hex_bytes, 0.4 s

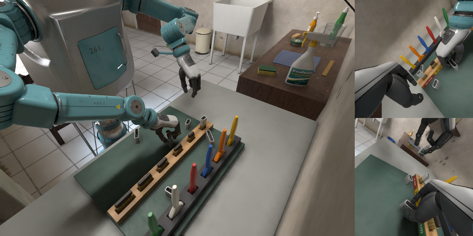R -42 514 464, 6 100 2, 93 -6 37, 10, tips 15 29 125, 15 65 125, 6 44 74. L 36 404 600, 0 100 0, -65 0 76, 14, tips 15 -26 124, 15 -68 125, 6 -43 74. Base. Camera 562, -2 67 75, 100 3 0

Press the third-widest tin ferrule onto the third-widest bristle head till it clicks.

7F47FB806800800800FFF8038528018037AA802800800800800800800800800800D9E800800800800800800800800800800800800
